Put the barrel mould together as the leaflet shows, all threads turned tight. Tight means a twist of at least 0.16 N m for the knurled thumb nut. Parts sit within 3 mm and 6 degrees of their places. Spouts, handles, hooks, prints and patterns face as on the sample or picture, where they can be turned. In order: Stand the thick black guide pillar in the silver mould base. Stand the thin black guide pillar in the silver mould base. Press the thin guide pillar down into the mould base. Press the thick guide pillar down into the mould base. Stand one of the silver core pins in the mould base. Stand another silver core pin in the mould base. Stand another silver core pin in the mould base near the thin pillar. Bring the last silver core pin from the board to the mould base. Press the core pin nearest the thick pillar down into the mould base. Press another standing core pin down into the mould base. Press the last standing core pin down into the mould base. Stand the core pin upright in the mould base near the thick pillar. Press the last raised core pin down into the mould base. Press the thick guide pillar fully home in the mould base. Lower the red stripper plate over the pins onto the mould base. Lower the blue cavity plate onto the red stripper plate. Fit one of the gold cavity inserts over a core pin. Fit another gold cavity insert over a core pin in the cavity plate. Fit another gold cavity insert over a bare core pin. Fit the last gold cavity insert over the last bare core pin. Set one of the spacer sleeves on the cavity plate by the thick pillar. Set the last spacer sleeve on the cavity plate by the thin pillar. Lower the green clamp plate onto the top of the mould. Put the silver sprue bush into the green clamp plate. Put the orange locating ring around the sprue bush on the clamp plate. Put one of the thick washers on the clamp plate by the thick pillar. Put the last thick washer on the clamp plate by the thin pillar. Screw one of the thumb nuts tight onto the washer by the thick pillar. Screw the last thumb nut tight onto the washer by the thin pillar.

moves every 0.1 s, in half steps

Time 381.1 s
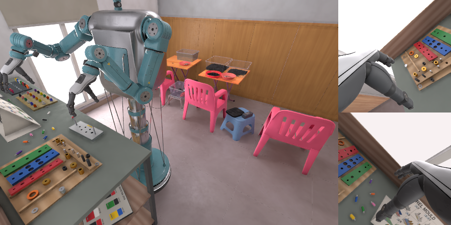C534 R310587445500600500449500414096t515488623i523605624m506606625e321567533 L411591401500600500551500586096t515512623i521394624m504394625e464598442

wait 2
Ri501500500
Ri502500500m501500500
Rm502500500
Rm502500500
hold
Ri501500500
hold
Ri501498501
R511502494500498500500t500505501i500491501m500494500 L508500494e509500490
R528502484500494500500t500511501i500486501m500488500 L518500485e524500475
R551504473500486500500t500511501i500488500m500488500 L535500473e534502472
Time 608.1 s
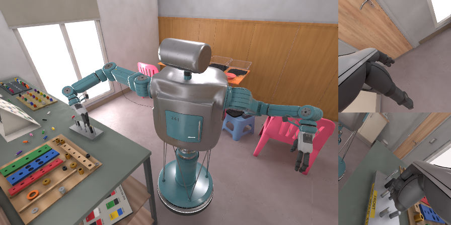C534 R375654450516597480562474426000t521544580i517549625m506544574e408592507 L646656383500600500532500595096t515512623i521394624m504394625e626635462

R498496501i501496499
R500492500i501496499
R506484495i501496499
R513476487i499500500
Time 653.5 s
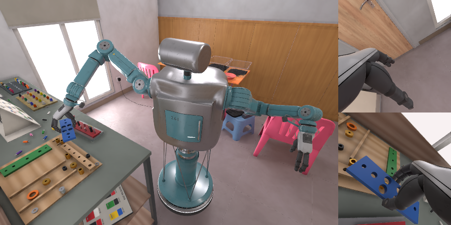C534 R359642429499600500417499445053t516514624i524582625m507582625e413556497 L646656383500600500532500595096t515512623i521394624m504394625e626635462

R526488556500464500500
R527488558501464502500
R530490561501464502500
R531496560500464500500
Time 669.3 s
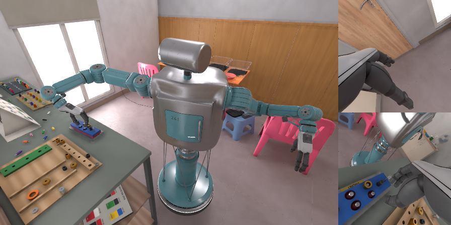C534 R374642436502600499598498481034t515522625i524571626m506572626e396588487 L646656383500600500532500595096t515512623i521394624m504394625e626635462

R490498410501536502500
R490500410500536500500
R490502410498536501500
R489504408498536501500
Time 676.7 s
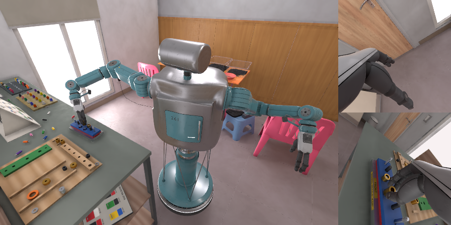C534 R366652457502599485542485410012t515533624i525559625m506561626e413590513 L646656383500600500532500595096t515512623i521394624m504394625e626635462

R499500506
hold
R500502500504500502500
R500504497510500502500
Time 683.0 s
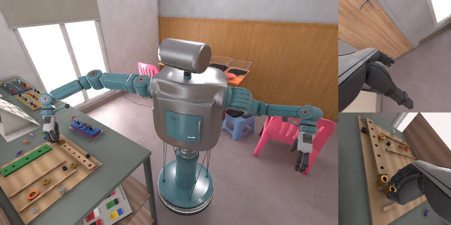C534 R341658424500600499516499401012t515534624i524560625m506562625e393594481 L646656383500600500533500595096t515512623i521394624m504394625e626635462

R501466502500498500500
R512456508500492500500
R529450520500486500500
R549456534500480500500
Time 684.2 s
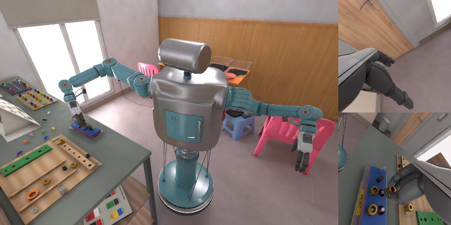C534 R371647445501600498552498415012t515534624i524560625m506562625e409585507 L646656383500600500532500595096t515512623i521394624m504394625e626635462

R508508504
hold
hold
R501504504492500496500
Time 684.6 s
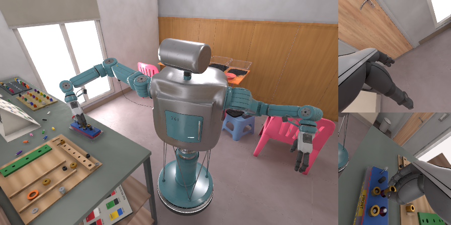C534 R372647446501600498553498415012t515534624i524560625m506562625e409585508 L646656383500600500533500595096t515512623i521394624m504394625e626635462

R501508507485498497500
R498510507483498498500
R498510504487500497500
R498512501490500498500
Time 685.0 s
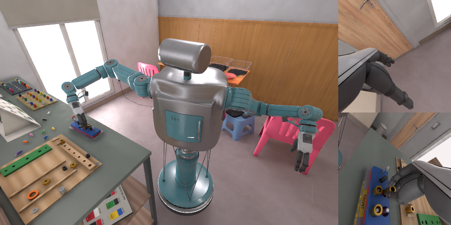C534 R372650446503599487553487416012t515534624i524560625m506562625e410588509 L646656383500600500533500595096t515512623i521394624m504394625e626635462

R500514500493500498500
R500512500496500498500
R500508500i497489496m500490495
hold
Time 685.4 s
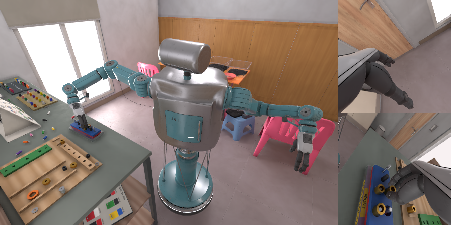C534 R372652446504599484553484417012t515534624i524560625m506561625e410589509 L646656383500600500533500595096t515512623i521394624m504394625e626635462

R501502502
R500502503
R498500504
R498500504
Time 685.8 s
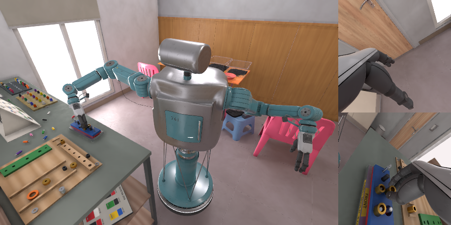C534 R372652447504599484553484417012t515534624i523560625m506561624e410589509 L646656383500600500533500595096t515512623i521394624m504394625e626635462

R498500504
R500502503504500502500
R502506499508500504500
R502508496513500503500
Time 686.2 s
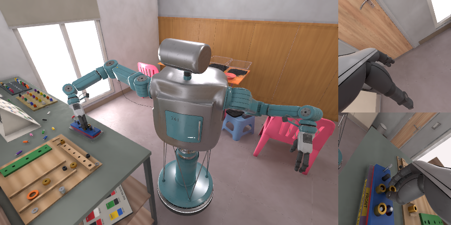C534 R372652447503599487553487416012t515534624i523561625m506561624e410589509 L646656383500600500532500595096t515512623i521394624m504394625e626635462

R501510494515500503500
R501510494514500504500
R502508496510500502500
R500506497
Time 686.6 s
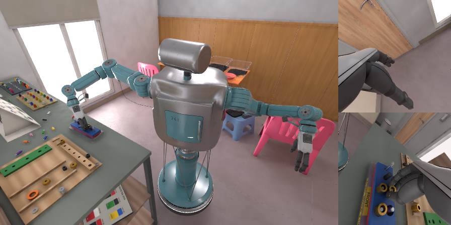C534 R372655446501600496553496416012t515534624i523560625m506561624e409587507 L646656383500600500533500595096t515512623i521394624m504394625e626635462

hold
R500502500
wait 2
Rt501510497i499494498m500495498
R500500500t500499500i500499500m500499500
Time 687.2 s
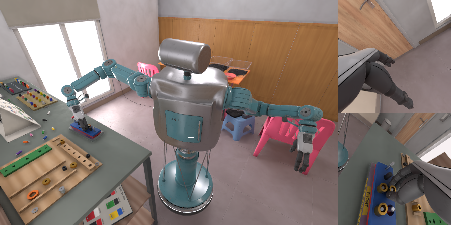C534 R372655446501600497553496416012t515534624i523560625m506561624e408587507 L646656383500600500533500595096t515512623i521394624m504394625e626635462

Ri500501500m500501500
R500500500t500499500i500502500m500502500
Rt500499500i500503500m500502500
Rt500498500i500503500m500503500
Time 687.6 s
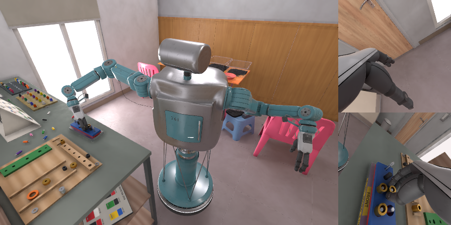C534 R372655446501600497553496416017t515532624i523563625m506564625e408587507 L646656383500600500533500595096t515512623i521394624m504394625e626635462

Rt500490500i500509500m500509500
Rt500488500m500509500
Rt500488500i500506500m500506500
Rt500492500m500501501
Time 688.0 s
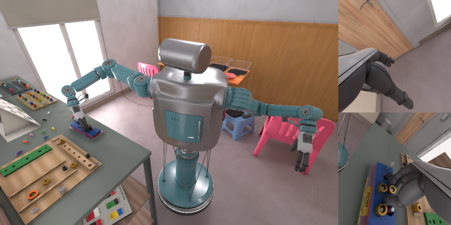C534 R372655446501600496553496416035t515521624i523571625m506572625e408587507 L646656383500600500533500595096t515512623i521394624m504394625e626635462

hold
Rt501498500
R500498500
Rt501500500
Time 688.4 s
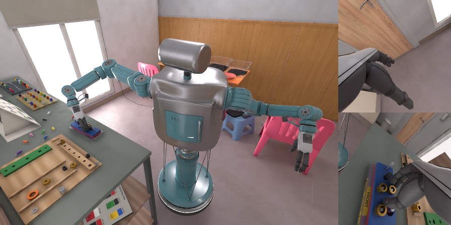C534 R372655446501600496553496416039t515518624i523571625m506572626e408587507 L646656383500600500533500595096t515512623i521394624m504394625e626635462

R499488498501504502500t500503500
R496474495501510502500t500504500
R492470491500518500500
R483478483500528500500
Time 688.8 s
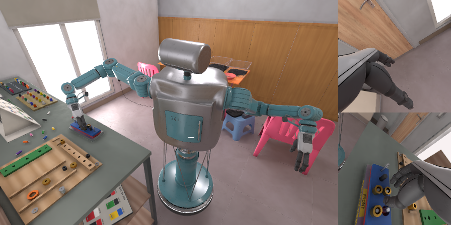C534 R371650445501600497547497412036t516521624i523571625m506571626e410586508 L646656383500600500533500595096t515512623i521394624m504394625e626635462

R476490478500536500500
R475494476500538500500
R478496477500538500500
R479498478500538500500
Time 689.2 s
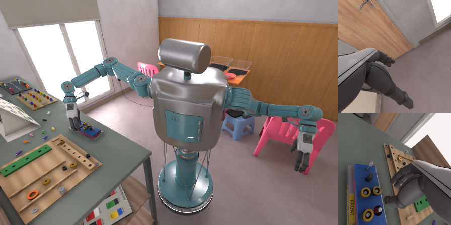C534 R366649440500600497522497402035t516522624i523571625m506571626e410584508 L646656383500600500533500595096t515512623i521394624m504394625e626635462

R479498478500540500500
R479498478500540500500
R478498479500538500500
R479500481500538500500
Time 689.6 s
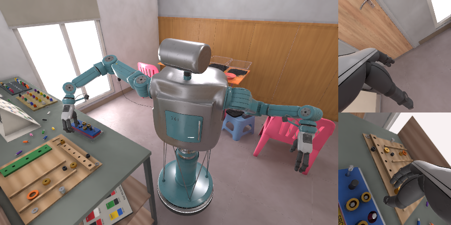C534 R362648435500600498493498400035t516522624i523571625m506571626e410580507 L646656383500600500532500595096t515512623i521394624m504394625e626635462

R481500480500538500500
R481500480500538500500
R479500478500538500500
R479500478500538500500
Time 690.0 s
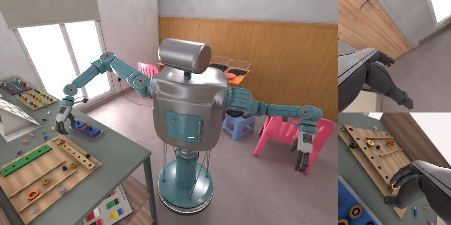C534 R357648431499600498465498406035t516522624i523571625m506571626e409575504 L646656383500600500533500595096t515512623i521394624m504394625e626635462

R479500478500540500500
R478502479500540500500
R478502479500540500500e486436433
R476504478500538500500
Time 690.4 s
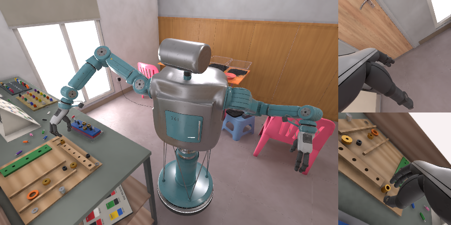C534 R353648427499600499440499420035t516522624i523571625m506571626e406563494 L646656383500600500533500595096t515512623i521394624m504394625e626635462

R479508478500534500500
R484514484500528500500
R488516489500522497500
R494514492500514497500
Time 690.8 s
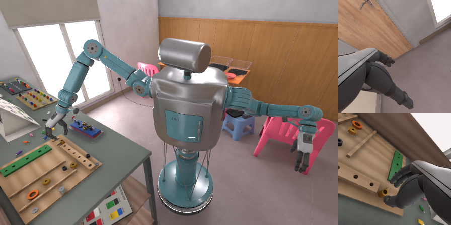C534 R349651423499600500425499434035t516522624i523571625m506571626e405551472 L646656382500600500532500595096t515512623i521394624m504394625e626635462

hold
hold
R501500502
hold
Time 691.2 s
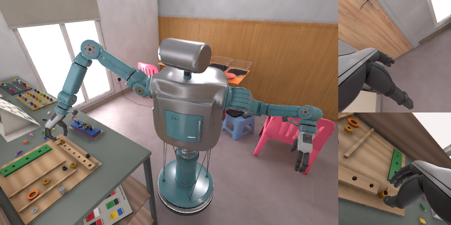C534 R349652422500600499423499436035t516522624i523571625m506571626e405550466 L646656383500600500533500595096t515512623i521394624m504394625e626635462

R500500500
R500500500
R500508500
R499520498500500503500
